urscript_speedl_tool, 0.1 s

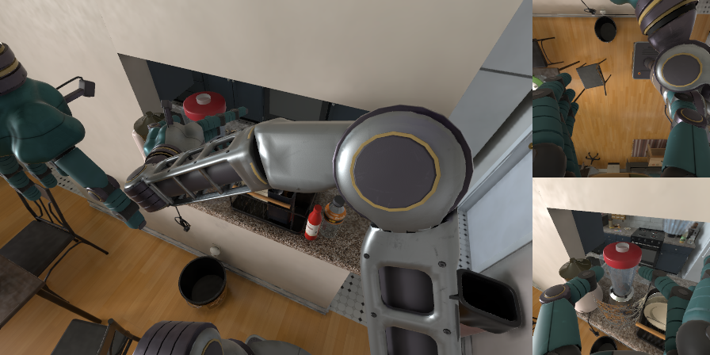R -233 478 662, -1 24 97, 100 0 1, 76, tips 0 -53 232, 37 164 207, 0 51 234, -37 160 210. L -352 398 305, 0 100 0, 91 0 -41, 202, tips 0 120 232, 37 -117 234, 0 -117 234, -37 -117 234. Camera 949, 0 75 67, 100 0 0

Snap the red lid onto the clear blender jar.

speedl(in_tool([0.000, 0.000, 0.000, 0.00, 0.00, 0.00]), a=5) # right
rq_move(159) # right
set_thumb([0.000, 0.000, 0.000]) # right
set_index([0.000, 0.000, 0.000]) # right
set_middle([0.000, 0.000, 0.000]) # right
set_ring([0.000, 0.000, 0.000]) # right
speedl(in_tool([0.000, 0.000, 0.000, 0.00, 0.00, 0.00]), a=5) # left
rq_move(0) # left
set_thumb([0.000, 0.000, 0.000]) # left
set_index([0.000, 0.000, 0.000]) # left
set_middle([0.000, 0.000, 0.000]) # left
set_ring([0.000, 0.000, 0.000]) # left
